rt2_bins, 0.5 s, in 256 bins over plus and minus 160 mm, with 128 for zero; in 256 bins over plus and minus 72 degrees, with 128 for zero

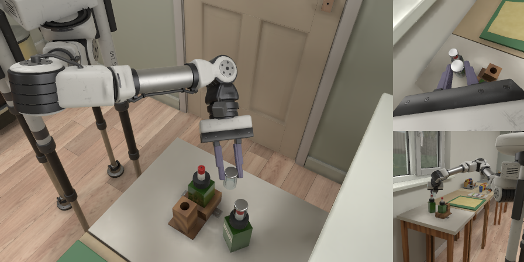R 781 53 193, 63 -44 -64, -58 -81 -2, 28. Base. Camera 1055 -293 780, -51 47 -72, 68 73 -1

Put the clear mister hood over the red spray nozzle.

0 91 107 138 125 125 143 200 128 128 128
